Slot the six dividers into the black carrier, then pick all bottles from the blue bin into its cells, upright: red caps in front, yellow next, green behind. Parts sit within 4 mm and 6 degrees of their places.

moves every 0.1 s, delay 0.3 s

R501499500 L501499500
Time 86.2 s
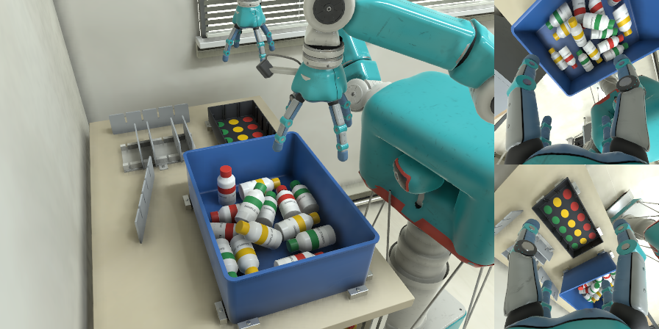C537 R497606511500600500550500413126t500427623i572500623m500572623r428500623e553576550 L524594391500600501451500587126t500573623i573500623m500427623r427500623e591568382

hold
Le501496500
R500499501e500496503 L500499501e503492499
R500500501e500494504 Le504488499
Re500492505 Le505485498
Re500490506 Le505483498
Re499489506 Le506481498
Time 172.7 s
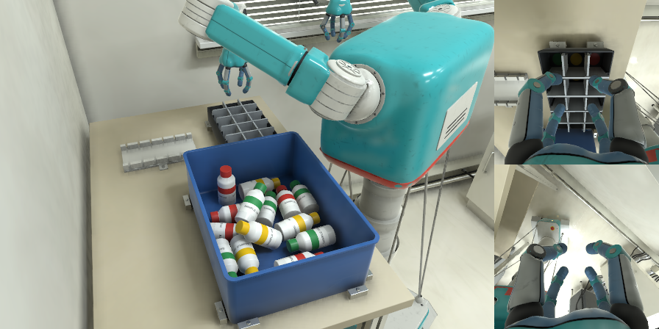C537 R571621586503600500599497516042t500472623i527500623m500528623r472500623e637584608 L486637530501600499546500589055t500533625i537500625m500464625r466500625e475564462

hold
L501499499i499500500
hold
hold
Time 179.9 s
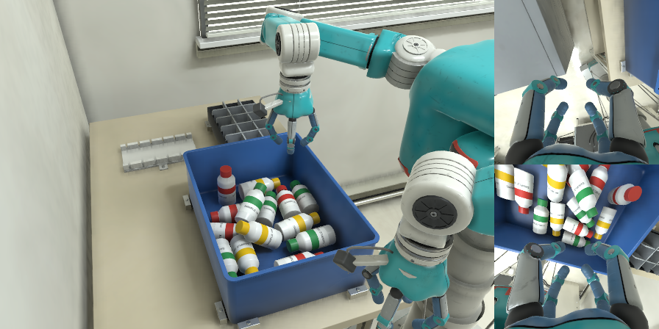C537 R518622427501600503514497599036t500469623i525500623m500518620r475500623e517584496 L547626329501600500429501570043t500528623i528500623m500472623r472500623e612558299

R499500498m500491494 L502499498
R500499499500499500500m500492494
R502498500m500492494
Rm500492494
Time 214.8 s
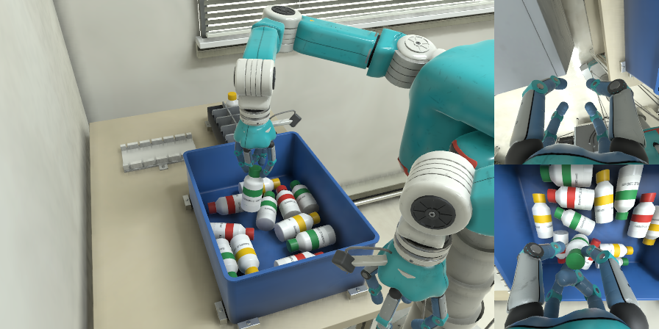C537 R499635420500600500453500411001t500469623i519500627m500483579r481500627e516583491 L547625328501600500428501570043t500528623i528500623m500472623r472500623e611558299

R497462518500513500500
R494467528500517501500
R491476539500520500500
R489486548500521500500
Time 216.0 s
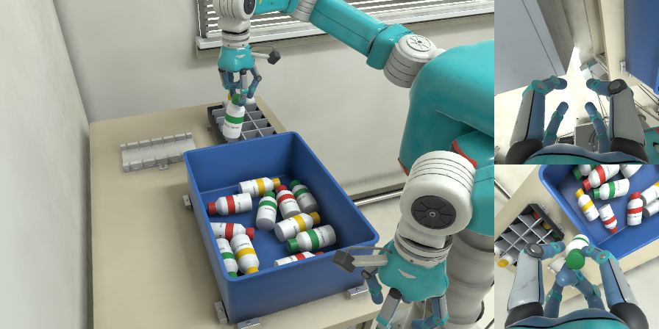C537 R489612462500600500408500461001t500469623i519500627m500483579r481500627e533572518 L547625328501600501428501570043t500528623i528500623m500472623r472500623e611558299

R486499558500521500500
R486500558501521501500
R486500558501521501500
R486500557500521500500
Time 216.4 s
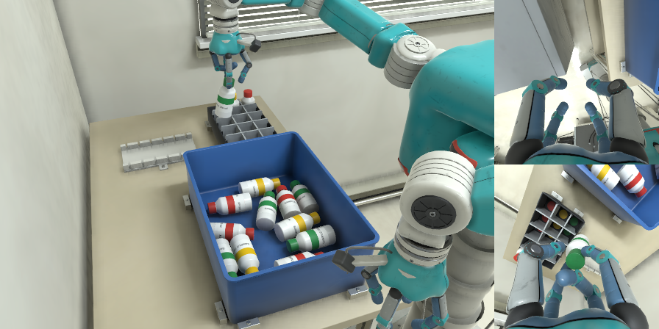C537 R482613487501600500400501491001t500469623i519500627m500483579r481500627e542572526 L547625328501600500428501570043t500528623i528500623m500472623r472500623e611558299

R486502554500520500500
R488504549500517500500
R491507539501514501500
R493509530501511501500
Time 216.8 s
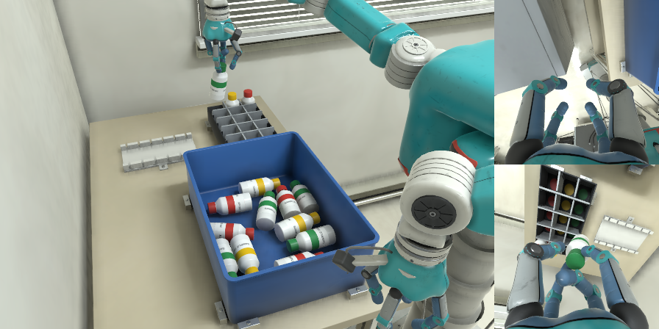C537 R476614512500600500403500522001t500469623i519500627m500483579r481500627e546572529 L547625328501600500428501570043t500528623i528500623m500472623r472500623e611558299

R495510519500507500500
R498509510500503500500
R500506504
R501502502
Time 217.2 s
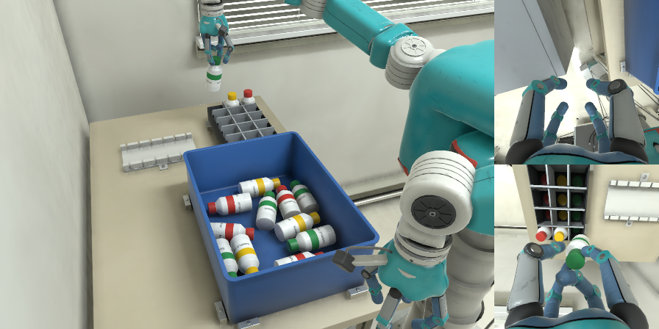C537 R472617530500600500410500543001t500469623i519500627m500483579r481500627e544574528 L547625328501600500428501570043t500528623i528500623m500472623r472500623e611558299

hold
R500499500500501500500
hold
hold
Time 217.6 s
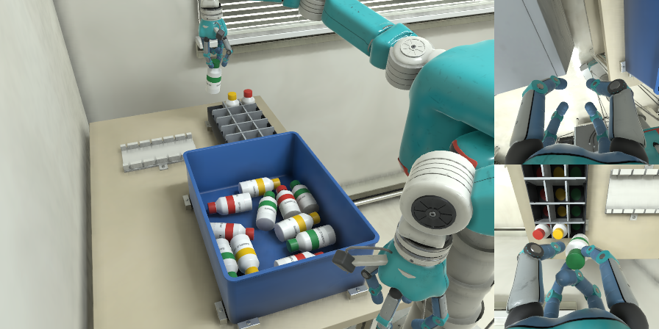C537 R471621533500600500411500546001t500469623i519500627m500483579r481500627e543574528 L547625328501600500428501570043t500528623i528500623m500472623r472500623e611558299

hold
R504504498
R507511495
R509514495
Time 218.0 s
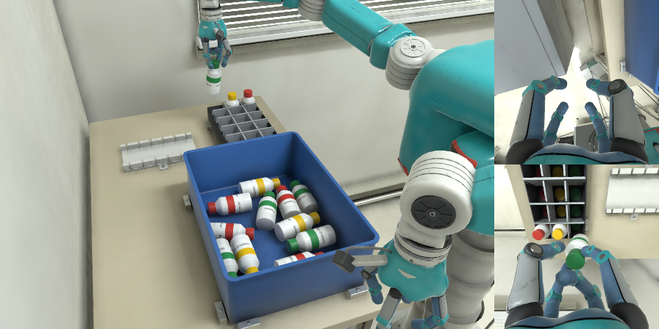C537 R471621533500600500411500546001t500469623i519500627m500483579r481500627e543575528 L547625328501600500428501570043t500528623i528500623m500472623r472500623e611558299

R508514495
R505513497
R503513498
R502512500
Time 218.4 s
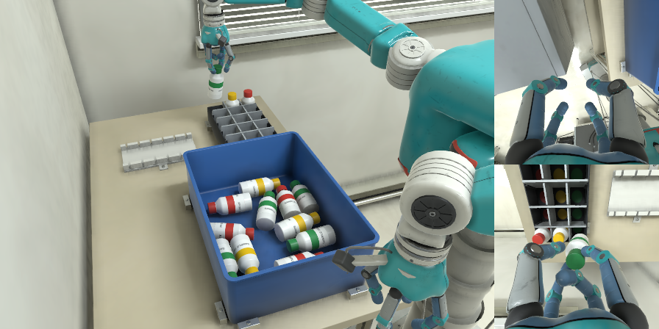C537 R473625531500600500411500546001t500469623i519500627m500483579r481500627e546574530 L547625328501600500428501570043t500528623i528500623m500472623r472500623e611558299

R501511500
R501509500
R501507500
R501504501
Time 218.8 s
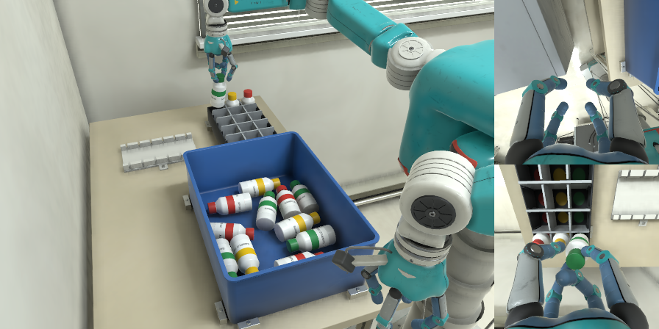C537 R475631530500600500411500546001t500469623i519500627m500483579r481500627e547574531 L547625328501600500428501570043t500528623i528500623m500472623r472500623e611558299

hold
hold
hold
R498504502498500497500
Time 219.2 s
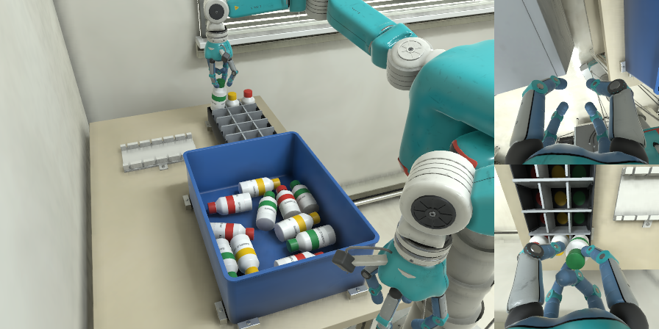C537 R475635530500600500411500546001t500469623i519500627m500483579r481500627e547575531 L547625328501600500428501570043t500528623i528500623m500472623r472500623e611558299

R496510504495500494500
R494515505493500493500
R493517506493500492500e475517483
R493517506494500491500e471521477
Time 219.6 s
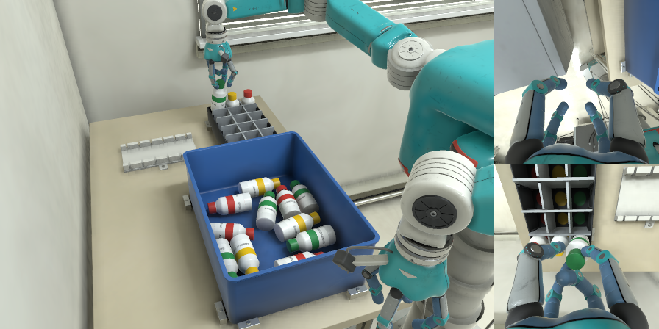C537 R474637531503600498411504546001t500469623i519500627m500483579r481500627e545575530 L547625328501600500428501570043t500528623i528500623m500472623r472500623e611558299

R493517505494499492500e471526474
R497519503496500495500e479522482
R499517502498500498500
R501508502
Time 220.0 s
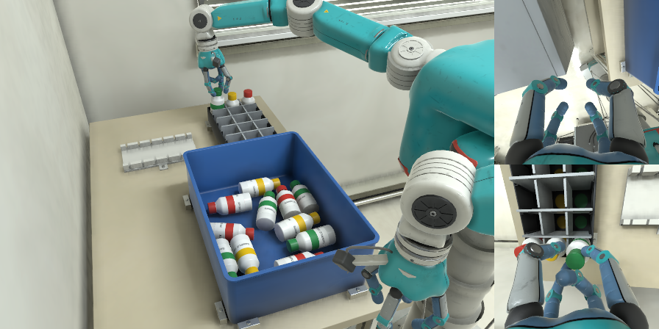C537 R471644533515598488413519545001t500469623i519500627m500483579r481500627e535583523 L547625328501600500428501570043t500528623i528500623m500472623r472500623e611558299

hold
hold
hold
Ri506500500r494500500
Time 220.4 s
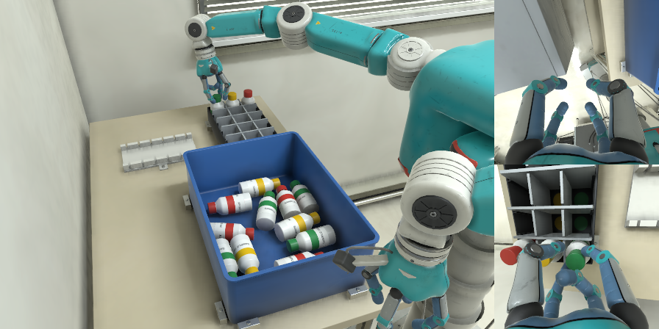C537 R471650533518597485413523544001t500469623i519500627m500483579r482500627e529590517 L547625328501600501428500570043t500528623i528500623m500472623r472500623e611558299

hold
hold
Ri504500500r496500500
R501499500i502500499r498500499
Ri502500499r497500499
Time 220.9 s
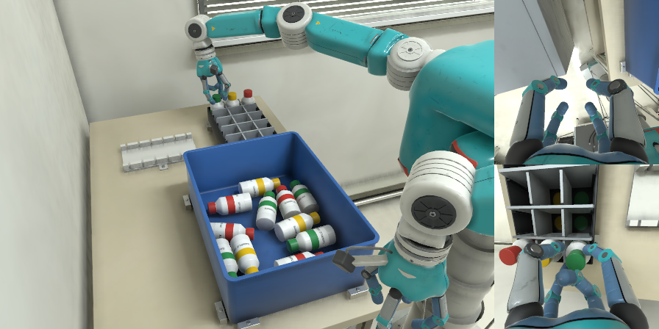C537 R471651533519597485413523544001t500469623i523500627m500483579r478500626e529590518 L547625328501600500428501570043t500528623i528500623m500472623r472500623e611558299

Ri502500499
Ri501500499r498500499
Ri500500499r500500499
Ri499500498r500500498
Rr501500498
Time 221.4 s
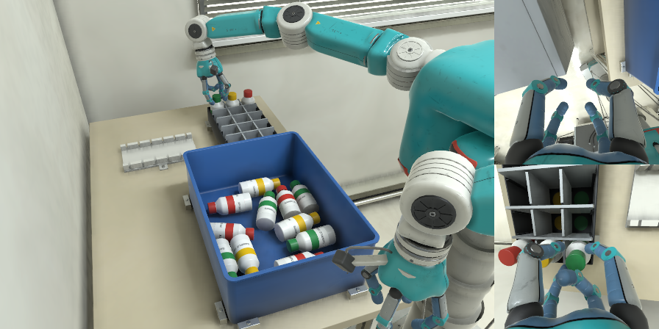C537 R471651533519597485413523544001t500469623i526500625m500483579r474500625e529590518 L547625328501600500428501570043t500528623i528500623m500472623r472500623e611558299

hold
R500496501
R500487501
R501475500
R502459498
R503451493499498500500
R506463480499494499500
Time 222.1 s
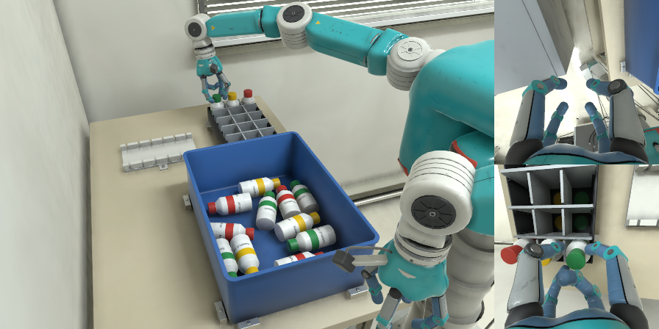C537 R471649533519597485413523544001t500469623i525500623m500483579r475500623e529589517 L547625328501600500428501570043t500528623i528500623m500472623r472500623e611558299

R509480465498490499500
R512490455497488500500
R515495448497486500500
R516499443496484499500
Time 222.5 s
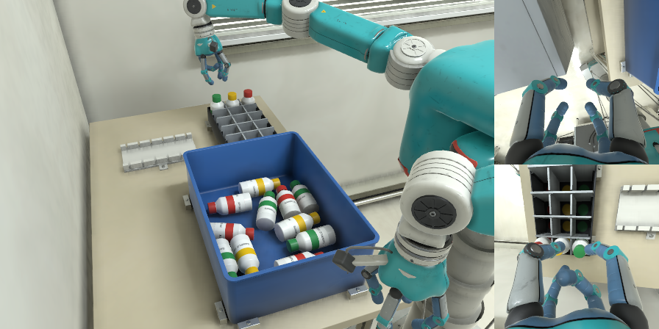C537 R472632529519597485412524540001t500469623i525500623m500483579r475500623e531581519 L547625328501600500428501570043t500528623i528500623m500472623r472500623e611558299

R515501442496484499500
R515500442496484499500
R516499443495484500500
R516500443495485500500e490498490
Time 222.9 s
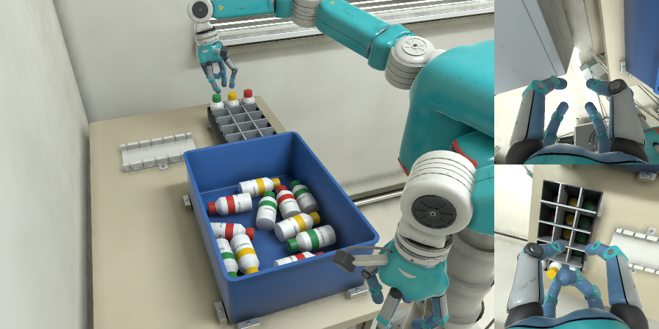C537 R477630507523596485406526520001t500469623i525500623m500483579r475500623e537577523 L547625328501600500428501570043t500528623i528500623m500472623r472500623e611558299

R516500443495485499500
R515500443495484499500
R515500443495484499500
R515500443495485499500
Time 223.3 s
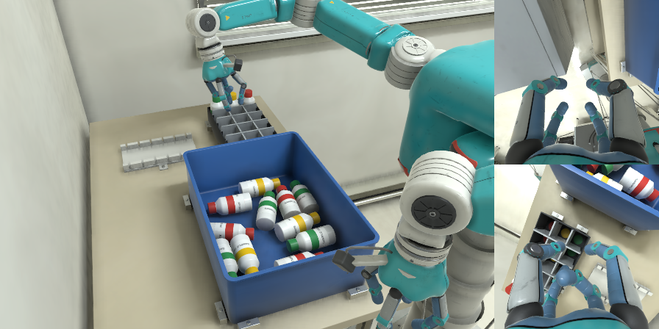C537 R483631482527595485404527496001t500469623i525500623m500483579r475500623e535577521 L547625328501600500428501570043t500528623i528500623m500472623r472500623e611558299

R516500443494485500500e482503475
R516502444494485500500e482503472
R515506446494486499500
R512516457495489499500
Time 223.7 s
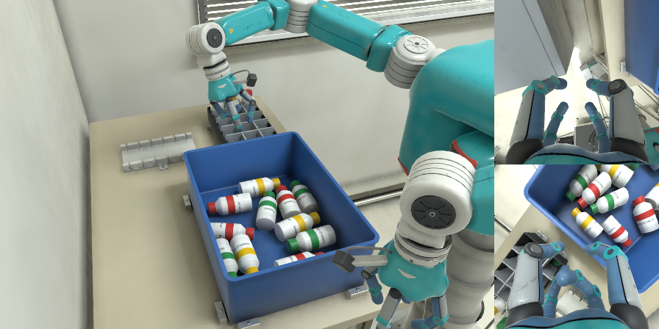C537 R490631457532594486408527472001t500469623i525500623m500483579r475500623e527578512 L547625328501600500428501570043t500528623i528500623m500472623r472500623e611558299

R507530474497493500500
R504538488
R502537496499499500500
R501528500
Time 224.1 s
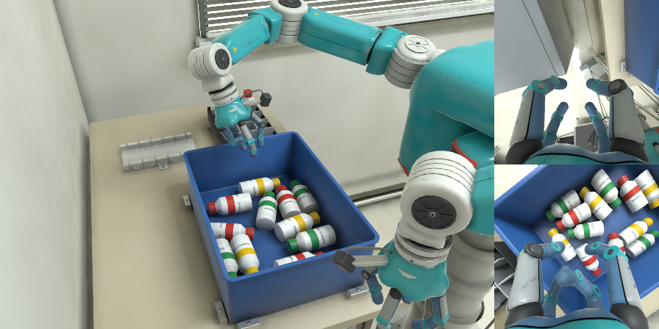C537 R495635434536592485416525452001t500469623i525500623m500483579r475500623e520581501 L547625328501600501428501570043t500528623i528500623m500472623r472500623e611558299

R501517501
R500508501
R500503500
hold
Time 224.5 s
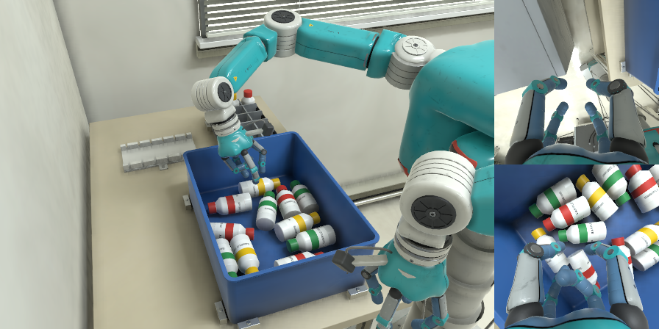C537 R496651431536592485418524449001t500469623i525500623m500483579r475500623e517588498 L547625328501600500428501570043t500528623i528500623m500472623r472500623e611558299

R501499501
hold
hold
hold
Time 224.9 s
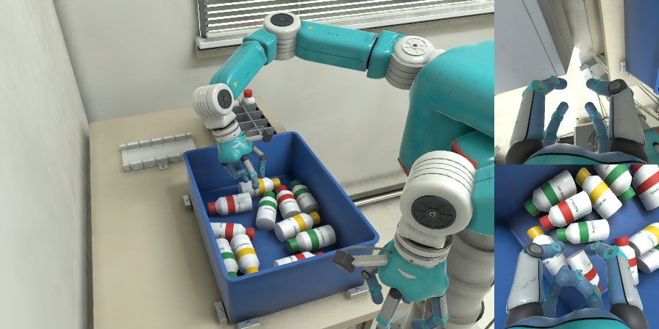C537 R496654431536592485417524449001t500469623i525500623m500483579r475500623e517590498 L547625328501600500428501570043t500528623i528500623m500472623r472500623e611558299

R513500498
R525502497e503495506
R533505496
R534508496500499500500
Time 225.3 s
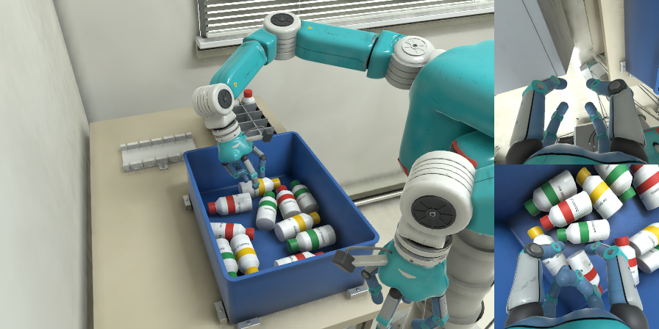C537 R496654431536592485417524449001t500469623i525500623m500483579r475500623e517590498 L547625328501600500428501570043t500528623i528500623m500472623r472500623e611558299

R523514498
R509516499500500500500
R502513495
R499507489
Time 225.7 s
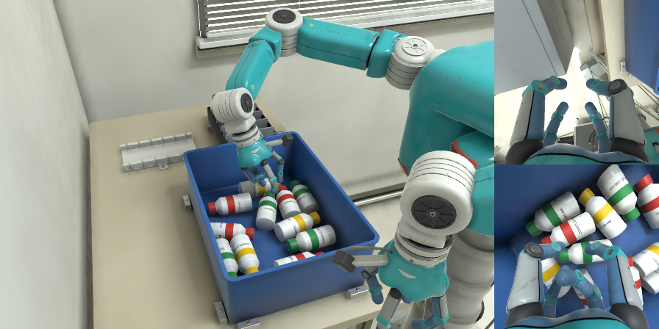C537 R509656429536592485418524448001t500469623i525500623m500483579r475500623e519588501 L547625328501600500428501570043t500528623i528500623m500472623r472500623e611558299

R498502485
R498500484r498500501
R498499483r496500503
R499499483r494500503
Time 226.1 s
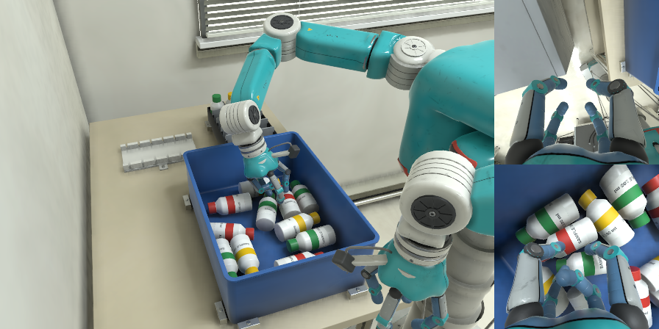C537 R510662427536592486418524448001t500469623i525500623m500483579r476500622e518591499 L547625328501600500428501570043t500528623i528500623m500472623r472500623e611558299

R499500483r494500504
R499499483r493500503
R498493486r492500503
R499486490500502500500r493500502
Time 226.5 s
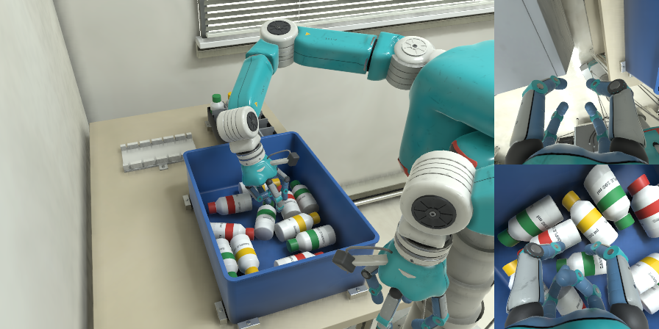C537 R509662420536592486418524448001t500469623i525500623m500483579r476500623e515593493 L547625328501600500428501570043t500528623i528500623m500472623r472500623e611558299

R499482495503510498500r498500499
R500482500507520497500r504500498e500488500
R499488501511528496500r505500498e501488499
R499495501513532495500r505500499e501491499
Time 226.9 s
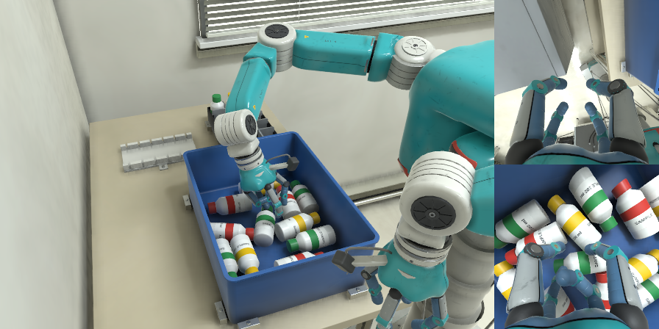C537 R508659414536592486417524449001t500469623i525500623m500483579r470500626e514593488 L547626328501600501428501570043t500528623i528500623m500472623r472500623e611558299

R499499501513534495500r503500499e500495498
R499499502513534495500
R499497502513534494500
R499498502513535494500
